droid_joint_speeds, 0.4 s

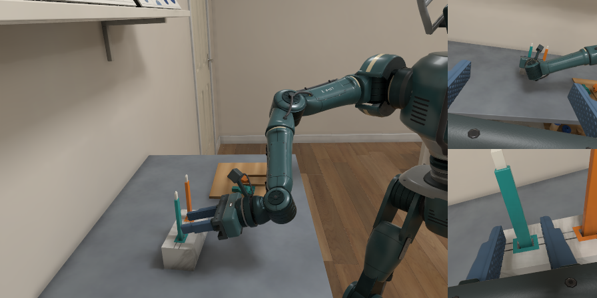R joints 87 19 -119 63 -154 84 117, 690 -298 103, 63 -73 -26, -76 -65 0, 40. L joints 29 34 16 143 -99 79 2, 382 170 364, 65 -75 -14, -76 -65 -6, 110. Torso joints 408. Base. Camera 1025 264 534, -58 -73 -37, -77 63 -5

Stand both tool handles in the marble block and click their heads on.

[0.18, 0.59, 0.20, 1.08, 0.15, 0.22, 0.27, 0.63, 0.00, 0.00, 0.00, 0.00, 0.00, 0.00, 0.00, 0.00, 0.000, 0.000, 0.000, 0.000]
